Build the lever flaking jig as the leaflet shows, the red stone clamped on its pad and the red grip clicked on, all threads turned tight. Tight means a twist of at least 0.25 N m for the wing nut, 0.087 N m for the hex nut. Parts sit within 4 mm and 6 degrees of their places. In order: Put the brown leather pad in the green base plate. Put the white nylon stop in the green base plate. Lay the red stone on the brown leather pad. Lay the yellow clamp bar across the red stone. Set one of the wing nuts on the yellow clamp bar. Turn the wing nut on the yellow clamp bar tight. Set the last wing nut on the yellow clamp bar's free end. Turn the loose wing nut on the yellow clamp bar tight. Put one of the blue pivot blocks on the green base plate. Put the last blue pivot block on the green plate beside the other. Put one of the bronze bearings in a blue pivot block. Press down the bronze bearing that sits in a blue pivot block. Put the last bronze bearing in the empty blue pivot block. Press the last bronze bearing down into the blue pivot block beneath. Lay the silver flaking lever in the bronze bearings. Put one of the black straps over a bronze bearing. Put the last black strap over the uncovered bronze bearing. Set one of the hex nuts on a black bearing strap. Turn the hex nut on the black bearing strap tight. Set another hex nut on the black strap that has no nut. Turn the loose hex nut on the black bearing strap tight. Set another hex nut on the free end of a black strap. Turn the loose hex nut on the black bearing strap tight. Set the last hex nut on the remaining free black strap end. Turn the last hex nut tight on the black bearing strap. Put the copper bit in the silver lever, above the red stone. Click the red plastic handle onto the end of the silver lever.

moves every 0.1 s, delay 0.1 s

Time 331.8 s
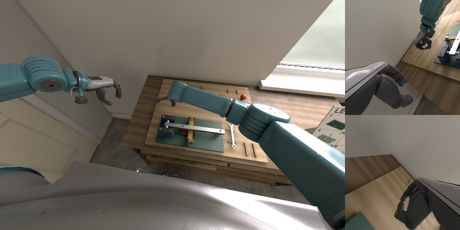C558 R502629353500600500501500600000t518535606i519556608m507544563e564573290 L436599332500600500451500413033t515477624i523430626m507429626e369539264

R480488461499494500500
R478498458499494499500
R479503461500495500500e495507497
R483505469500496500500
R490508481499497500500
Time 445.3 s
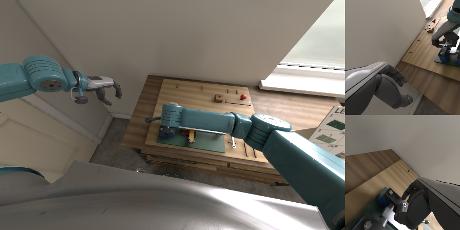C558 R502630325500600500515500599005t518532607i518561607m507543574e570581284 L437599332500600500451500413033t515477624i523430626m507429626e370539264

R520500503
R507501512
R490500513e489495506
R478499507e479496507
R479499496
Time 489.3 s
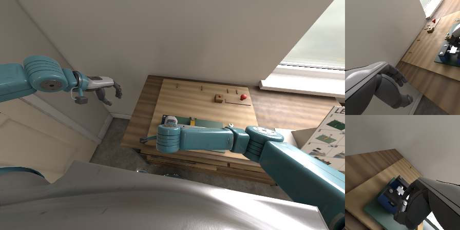C558 R499630307499600500515500599006t518532606i518562608m506543574e569588278 L436599332500600500451500413033t515477624i523430626m507429626e370539264

R508500512
R490500513
R478500507
R480499496
R490500489
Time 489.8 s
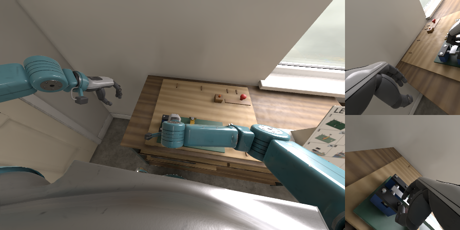C557 R498630310499600500515500599007t516531607i518562608m506543574e567587280 L436599332500600501451500413033t515477624i523430626m507429626e369539265

R509501488
R522500493
R520501504e519496500
R508500512e507494504
R490500513e490496506
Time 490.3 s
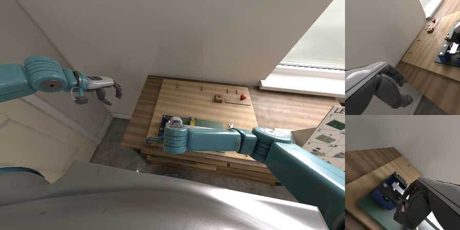C557 R503630308499600500515500599006t518532606i518562608m506543574e573587279 L436599332500600500451500413033t515477624i523430626m507429626e369539265

R478500507e478499505
R480499496
R490499489
R509501488
R522500493
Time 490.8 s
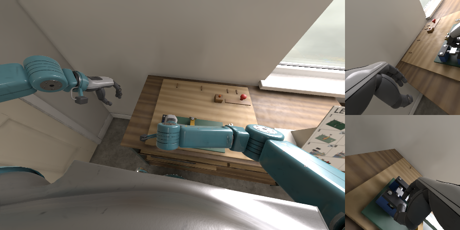C558 R498630307500600500515500599006t518532606i518562608m506543574e569588278 L437599332500600500451500413033t515477624i523430626m507429626e370539264

R521501504
R508500512
R490500513
R477500507e478497507
R480499496
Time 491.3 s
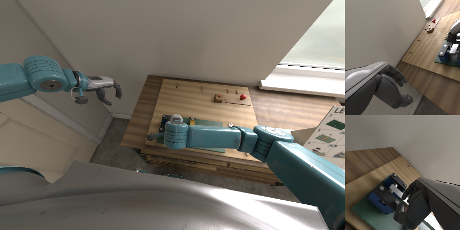C557 R502630310500600499515501599007t514531607i518562608m506543574e569587279 L436599332500600500451500413033t515477624i523430626m507429626e369539264

R490500490t504502499
R509501488t501501500
R521500492
R519501499
R508500504
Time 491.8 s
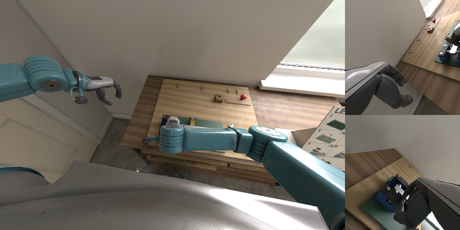C558 R503630306500600500515500599006t518532607i518562608m506543574e573588278 L436599332500600500451500413033t515477624i523430626m507429626e369539264

R501500505
R500500503
hold
hold
hold
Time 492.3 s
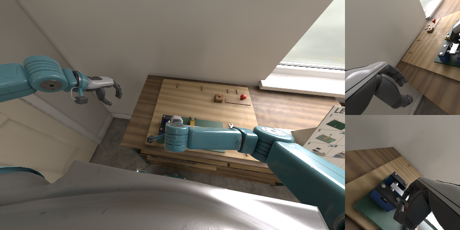C558 R504630308500600500515500599005t518532607i518562608m506543574e573588278 L436599332500600500451500413033t515477624i523430626m507429626e369539264

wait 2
R501500503
R500499507
R490499508
R479500504e478497506
R480500496
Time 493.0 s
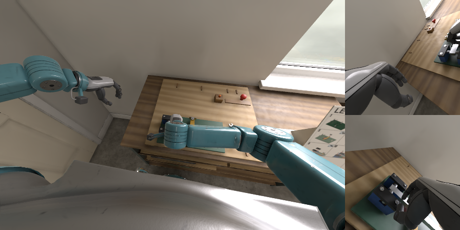C557 R501630310500600500515500599007t515531607i518562608m506543574e569587280 L436599332500600500451500413033t515477624i523430626m507429626e369539264

R491500489
R509500488
R522499493
R521501504
R508500511
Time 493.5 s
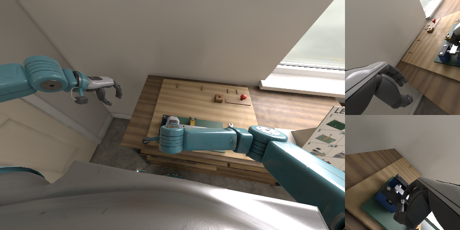C558 R503630306500600500515500599006t518532607i518562608m506543574e573588278 L436599332500600500451500413033t515477624i523430626m507429626e369539264

R490500512
R478500507
R481500496e481500503
R492500489t502502499
R510500488
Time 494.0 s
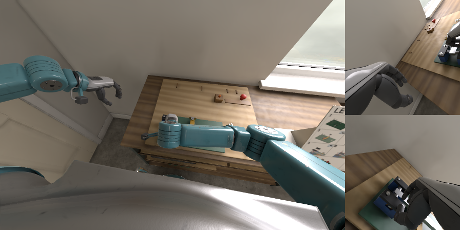C558 R498630309500600500515500599006t518532607i518562608m506543574e567587279 L436599332500600500451500413033t515477624i523430626m507429626e370539264

R522500493
R521501504
R508500512
R490500513
R478500506e478497506
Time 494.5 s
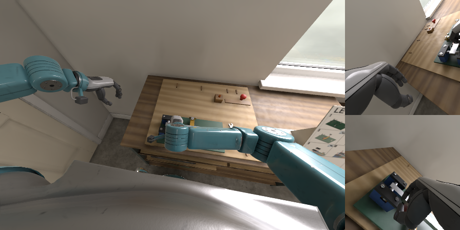C558 R503630309500600500515500599005t518533606i518562608m506543574e572587279 L436599332500600500451500413033t515477624i523430626m507429626e369539264

R480499496
R491500489
R510501488
R522500493
R522500504
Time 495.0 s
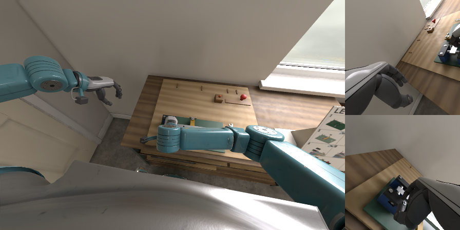C558 R500630307499600500515500599006t518532606i518564609m506543574e572588278 L437600332500600500451500413033t515477624i523430626m507429626e370539264

R508499511
R490500512
R478501507e478498507
R481500496
R492500489
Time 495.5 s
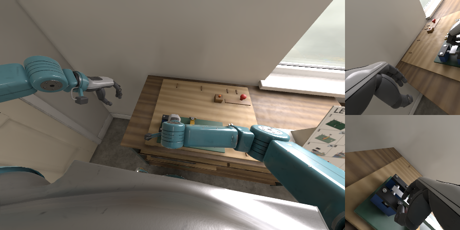C557 R499630310500600500515500599007t517531607i518562608m506543574e568587280 L436599332500600500451500413033t515477624i523430626m507429626e369539265

R509500488
R521500493
R521501504500501499500
R508501512
R490500513
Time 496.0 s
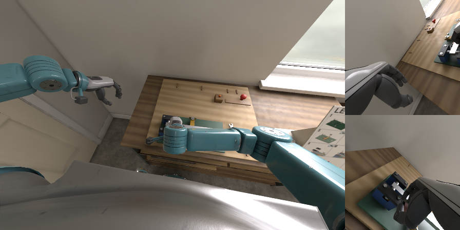C557 R504630308500600500515500599005t518532606i518562608m506543574e573587279 L436599332500600500451500413033t515477624i523430626m507429626e369539264

R478499506e479497506
R480499496e482499503
R491500489e492502499
R509501488e510503496
R522500493e522500496
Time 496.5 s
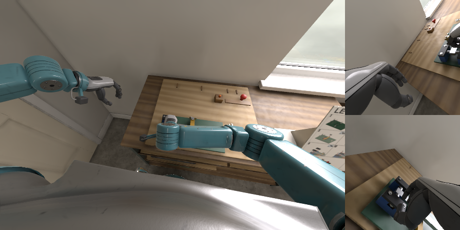C558 R498630307500600500515500599005t518532607i518562608m506543574e569588279 L436599332500600500451500413033t515477624i523430626m507429626e370539264

R519500504
R507501512
R490500512
R478500506
R480499496
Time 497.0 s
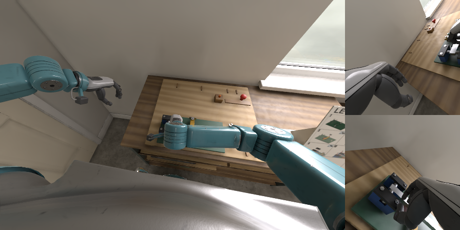C558 R502630310501600500516500599006t514531606i518562608m506543574e569587280 L436599332500600500451500413033t515477624i523430626m507429626e369539265

R489499490
R509500489
R522500493e522499498
R519500504
R507501512
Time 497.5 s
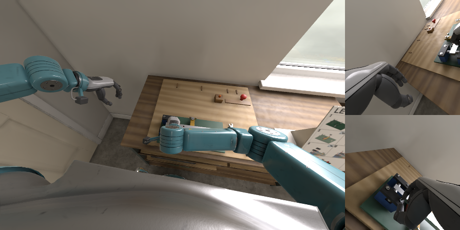C557 R503630306500600500515500599005t518532606i518562608m506543574e573587279 L436599332500600500451500413033t515477624i523430626m507429626e369539265

R490500512
R478500506
R480499497
R492500490
R510500488
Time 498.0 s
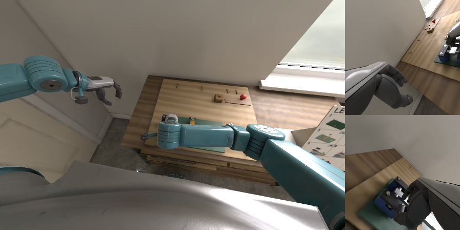C558 R498630309500600500515500599005t518532607i518562608m506543574e567588279 L436599332500600500451500413033t515477624i523430626m507429626e370539264

R522500493e522499497
R519500503e519495500
R507501512
R490500512
R478500507
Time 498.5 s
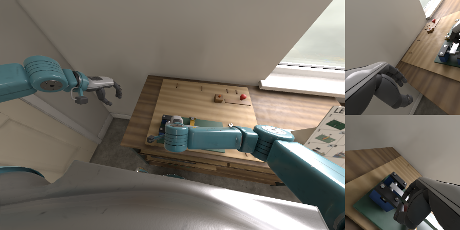C558 R503630309500600500516500599005t518532606i518562608m506543574e572587279 L436599332500600500451500413033t515477624i523430626m507429626e369539264

R480499497
R492500489
R510500488
R522500493e522499498
R518501499
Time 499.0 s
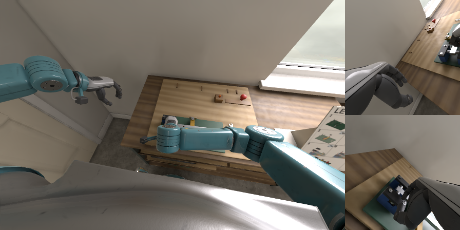C558 R499630307500600500515500599006t518532606i518563608m506543574e569588279 L436600332500600500451500413033t515477624i523430626m507429626e370539264

R507501505
R501500505
hold
hold
hold
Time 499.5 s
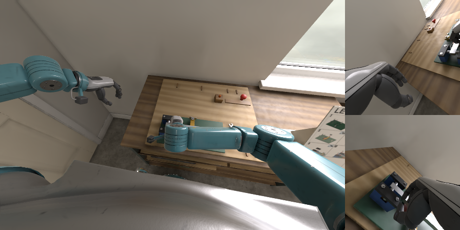C558 R504630308500600500515500599005t518532606i518562608m506543574e573587279 L436599332500600500451500413033t515477624i523430626m507429626e369539264

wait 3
R499500500500498500500
R499500500500495500500
R499500501500492500500
R498500501500489500500
R497500501500485500500
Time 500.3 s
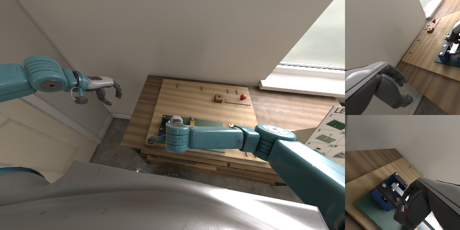C558 R503630308500600500507500600005t518532606i518562608m506543574e575586279 L436599332500600500451500413033t515477624i523430626m507429626e369539264

R497501501500483500500
R497501501500483500500
R497500502500483500500e512489504
R497500502500483501500
R497501501500483501500
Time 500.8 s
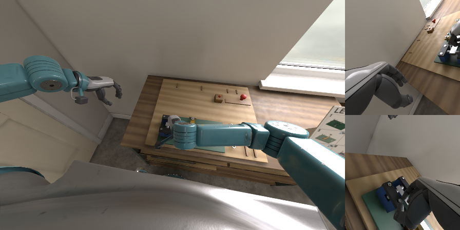C558 R502630309500600500477500597005t518532606i518562608m506543574e582581281 L436599332500600500451500413033t515477624i523430626m507429626e369539264

R497501501499485500500
R497500501499487500500
R498500501500490500500
R499501500500494500500
hold
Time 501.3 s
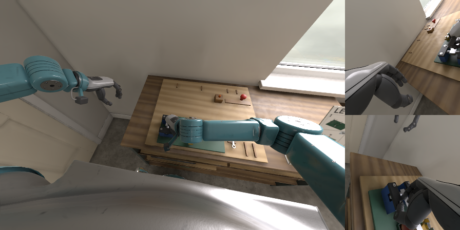C558 R500631309500600500456500590005t518532606i518562608m506543574e585578282 L436599332500600500451500413033t515477624i523430626m507429626e369539264

hold
hold
Rt500504500i501495500
hold
Ri500495500
Rt500498500i500495500
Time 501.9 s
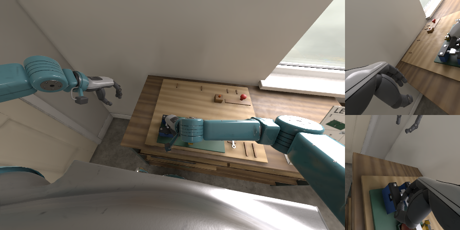C558 R500631309500600500454500589000t518535607i519557608m506543574e585578282 L436599332500600500451500413033t515477624i523430626m507429626e369539264

Ri500495500
Rt500502498i500497498m500500499
Rt500504498i501497498m500500498
Ri501497498
Rt500504499i501496498m500500498
R500500500500501500500
Rt500505498i500495497
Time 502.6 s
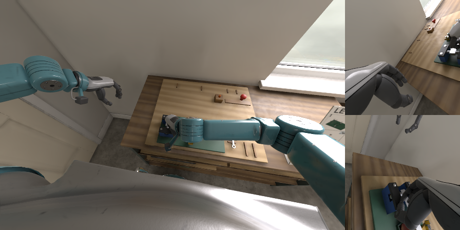C558 R500631309500600500454500589000t518535606i519556608m506543572e585578282 L436599332500600500451500413033t515477624i523430626m507429626e369539264

R500500500500502500500i501494497m500500499
Rt500506497i501493496
hold
Rt501508497i502492496m500500499
hold
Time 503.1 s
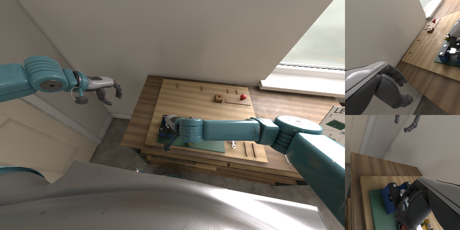C558 R500631309500600500456500590000t518535606i519555608m506543571e585578282 L436599332500600500451500413033t515477624i523430626m507429626e369539264

Rt501509496i502491495m500500499
R500501500500501500500
Rt501510495i501490494m500500499
hold
R499501499500501500500t501511494i499489493m500500499
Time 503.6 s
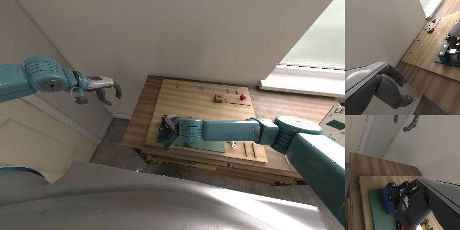C558 R501630309500600500457500590000t518535607i524554608m506544569e585579282 L436599332500600500451500413033t515477624i523430626m507429626e369539264

R499501499
R499501499500501500500t502512493i496489492
R499501499500501500500
R500501500500501500500t504513492i498488491m500500499
R500501500500501500500
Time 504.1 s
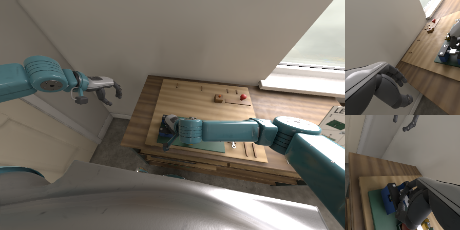C558 R500630309500600500459500591000t516535606i521555608m506544569e584579281 L436599332500600500451500413033t515477624i523430626m507429626e369539264

R501501500500502500500t504514492i501486491
Rt504515491
hold
Rt504516490i503485490m500500499
hold
Rt504518489i503484489
R501501500500501500500
Re499498502
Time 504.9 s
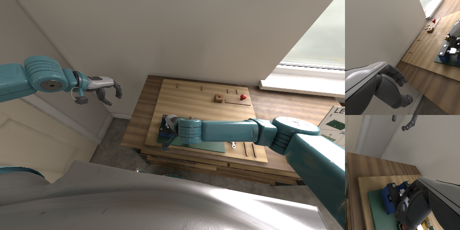C558 R500630309500600500461500592000t517535606i519555608m506544567e584579281 L436599332500600500451500413033t515477624i523430626m507429626e369539264

R500501500500501500500t504519488i503483488m500501499
R501501500500501500500
R501501500500502500500t504520487i503482487
hold
R500501500500502500500t505521486i504481486m500500499
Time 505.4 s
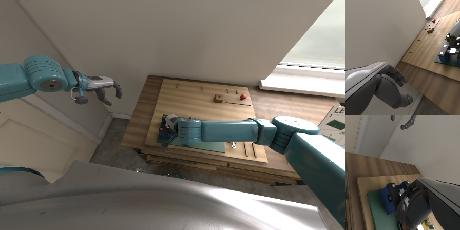C558 R500630309500600500462500593000t517535606i519555608m506544566e583579282 L436599332500600500451500413033t515477624i523430626m507429626e369539264

R500501500500504500500
R501501500500507500500
R501501500500508500500t505522485i505480485
R500501500500507500500
R500501500500506500500t504523484i505479484m500500499
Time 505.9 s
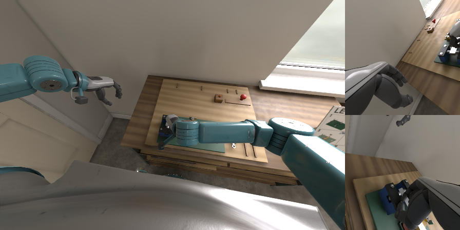C558 R500630309500600500472500596000t518535607i519555608m506544565e581581281 L436599332500600500451500413033t515477624i523430626m507429626e369539264

R500501500500505500500
R500500500500499500500t505524483
Rt505525483i505478483
hold
Rt505525481i506477481
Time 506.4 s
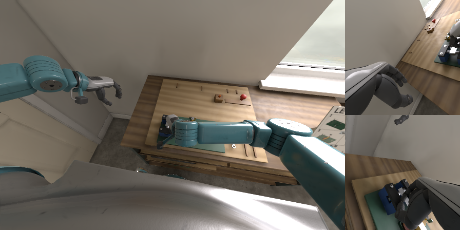C558 R500630309500600500473500596000t518535607i519555609m506544564e581581281 L436599332500600500451500413033t515477624i523430626m507429626e369539264

hold
R500501500500501500500t505526480m500500499
R500501500500504500500
R501502500500508500500t505527479i506476480
R501502500500510500500
R501502500500510500500t506528478i507475479m500501499
R501502500500510500500
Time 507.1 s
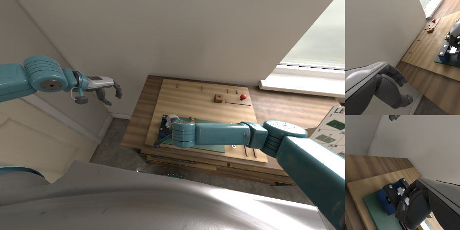C557 R500630309500600500484500599000t517536607i519555609m506544563e579583281 L436599332500600500451500413033t515477624i523430626m507429626e369539264

R501502500500510500500
R501502500500507499500
hold
hold
R501502499500505500500
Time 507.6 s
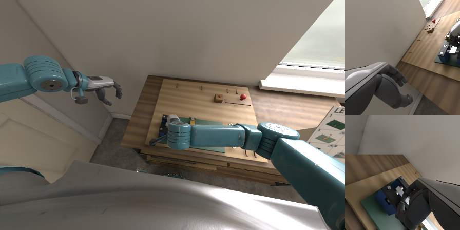C557 R501630309500600500494500600000t517536607i519555609m506545563e576585280 L436599332500600500451500413033t515477624i523430626m507429626e369539264

R501503499500509500500
R501503499500510500500
R501503499500510500500e492503500
hold
hold
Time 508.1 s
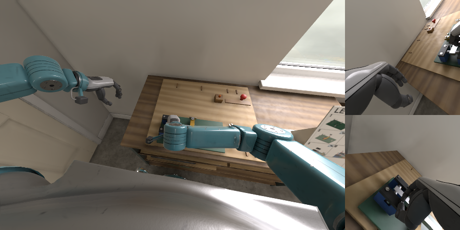C558 R501630309499600501509500600000t517536607i519555609m506545563e572586280 L436599332500600500451500413033t515477624i523430626m507429626e369539264

hold
R501501500t503516491i503486491
Rt500499500i500499500
R501500500i500501500
Rt500498500i500502500
R500500499500501500500t500497500i500503500
Rt500496500i499503500
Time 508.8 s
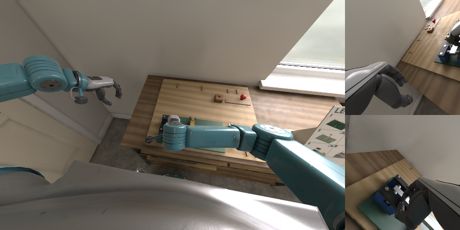C558 R501630308500600500509500600002t517534607i519557609m506545563e572586279 L436599332500600500451500413033t515477624i523430626m507429626e369539264

R499500500i499505500m500499504
Rt500499500i499504499m500498507
Rm500498507
Rt500501500m500499507
Rm500500502
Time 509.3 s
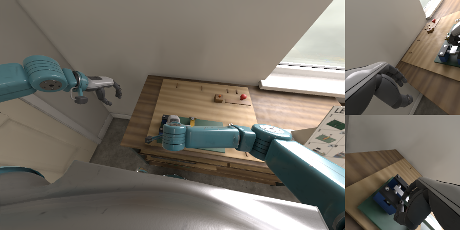C558 R501630308500600500510500600006t517532607i518562608m506543570e572586279 L436599332500600500451500413033t515477624i523430626m507429626e369539264

R500498500m500500502
R500493500i500499500m500500502
R502487500
R505481500m500501502
R507481499
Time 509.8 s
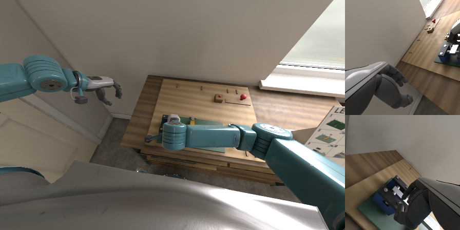C558 R501626308500600500510500600005t517532607i518562608m506543573e572585280 L436599332500600500451500413033t515477624i523430626m507429626e369539264

R506485499
R503491500
R501496500
hold
hold
